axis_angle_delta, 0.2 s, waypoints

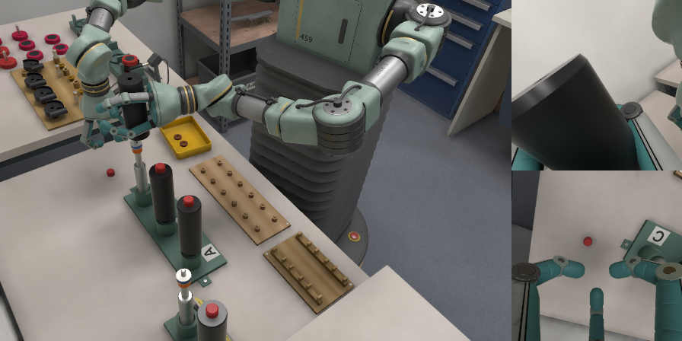R 549 -324 134, 0 0 -100, 41 91 0, 34, tips 0 -25 133, 22 13 133, -22 12 133. L 622 -203 321, 83 -56 0, -56 -83 -1, 27, tips 0 -13 124, 21 -18 149, -22 -10 147. Base. Camera 1047 434 871, -61 -39 -69, -59 81 7

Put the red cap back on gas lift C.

right position: -0.2 -1.7 -5.5; rotation: -0.79 -0.60 -0.12 0.2; thumb: 0.0 0.0 0.0; index: 0.0 0.0 0.0; middle: 0.0 0.0 0.0
left position: -0.6 -2.0 0.1; rotation: 0.87 0.49 -0.06 0.1; gripper: 3.2; thumb: -0.1 -1.5 -1.3; index: 0.2 1.0 0.0; middle: 0.2 1.4 -0.3
